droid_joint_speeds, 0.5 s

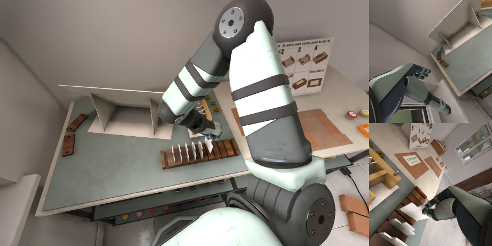R joints 132 12 29 126 68 -27 106, 342 -292 146, -3 -5 -100, -40 -92 5, 0, tips 13 34 105, 14 44 106, 5 37 56, -9 34 50. L joints 162 -11 -64 124 -63 -23 -30, 390 343 351, -1 0 -100, -97 25 1, 81, tips 13 10 103, 18 -89 104, 3 -89 105, -11 -90 102. Torso joints 748. Base. Head -31 53. Camera 117 -38 673, 51 -31 -80, -51 -86 0

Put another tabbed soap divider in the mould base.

[0.27, 0.10, -0.07, 0.25, 0.03, 0.37, -0.56, 0.99, 0.000, 0.000, 0.000, 0.000, 0.000, 0.000, 0.000, 0.000, -0.003, 0.000, 0.002, -0.002, 0.00, 0.00, 0.00, 0.00, 0.00, 0.00, 0.00, 0.00, 0.000, 0.000, 0.000, 0.000, 0.000, 0.000, 0.000, 0.000, 0.000, 0.000, 0.000, 0.000, 0.001, 0.000, 0.000, 0.000, 0.00, 0.00]
